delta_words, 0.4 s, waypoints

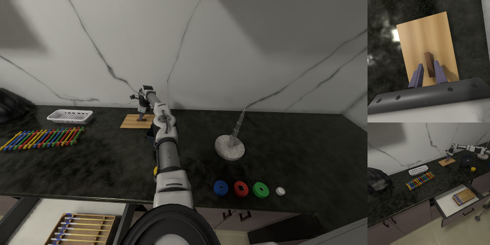R -307 571 673, -38 92 1, 1 -1 100, 27. Base. Head -14 43. Camera 1479, 0 68 73, 100 0 0

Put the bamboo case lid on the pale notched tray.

R left 1 down 17 away 1 tipaway 0 B500500500
